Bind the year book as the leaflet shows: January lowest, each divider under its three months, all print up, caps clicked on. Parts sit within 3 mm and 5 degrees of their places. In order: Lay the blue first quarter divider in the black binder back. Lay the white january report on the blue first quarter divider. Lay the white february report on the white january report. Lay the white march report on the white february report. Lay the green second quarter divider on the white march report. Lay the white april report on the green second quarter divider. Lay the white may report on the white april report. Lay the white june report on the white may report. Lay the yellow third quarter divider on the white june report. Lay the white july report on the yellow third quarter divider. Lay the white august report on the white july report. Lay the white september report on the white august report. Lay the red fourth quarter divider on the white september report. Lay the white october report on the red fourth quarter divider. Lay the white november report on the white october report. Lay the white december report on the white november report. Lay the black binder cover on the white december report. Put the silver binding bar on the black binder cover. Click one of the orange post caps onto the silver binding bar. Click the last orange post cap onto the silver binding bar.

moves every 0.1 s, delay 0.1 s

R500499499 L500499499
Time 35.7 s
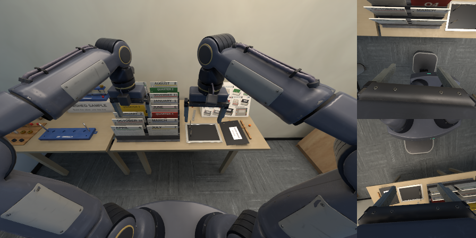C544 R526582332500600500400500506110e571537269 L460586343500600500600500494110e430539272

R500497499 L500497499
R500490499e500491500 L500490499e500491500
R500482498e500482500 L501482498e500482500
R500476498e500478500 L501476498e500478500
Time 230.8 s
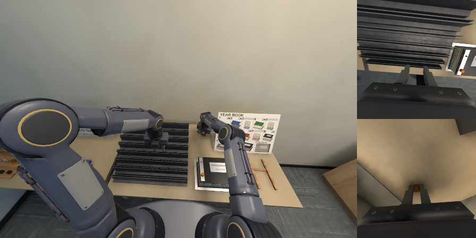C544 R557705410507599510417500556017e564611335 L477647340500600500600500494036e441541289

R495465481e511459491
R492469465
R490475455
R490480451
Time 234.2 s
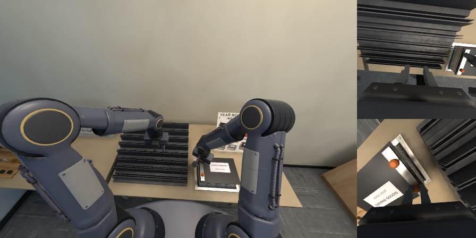C544 R540683341507599510417500556017e558555308 L477647340500600500600500494036e442541290

R499498499
R499496499
hold
hold
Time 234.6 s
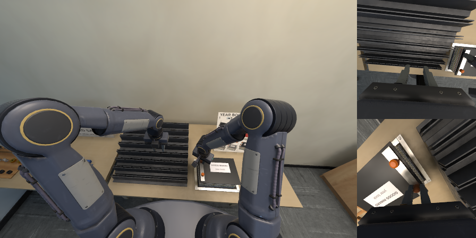C544 R540683340507599510417500556017e558555307 L477647340500600500600500494036e441541289

hold
R499496499500500500517
hold
hold
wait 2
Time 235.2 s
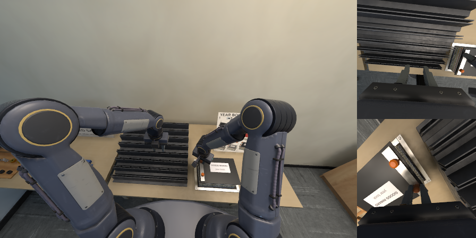C544 R540682340507599510417500555025e559555307 L477647340500600500600500494036e441541289

hold
R501498499
R501485499
R502471499
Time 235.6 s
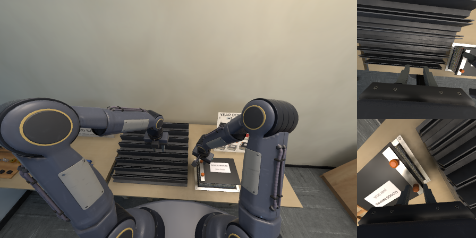C544 R540682340507599510417500556034e559554306 L477647340500600500600500494036e441541289

R506460498e525483472
R512455498e529483466
R520454498
R524457498
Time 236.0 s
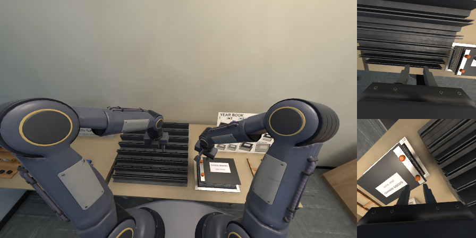C544 R542666340507599510417500556034e568547294 L477647340500600500600500494036e441541289

R522467498
R517474499
R509486499
R503495499
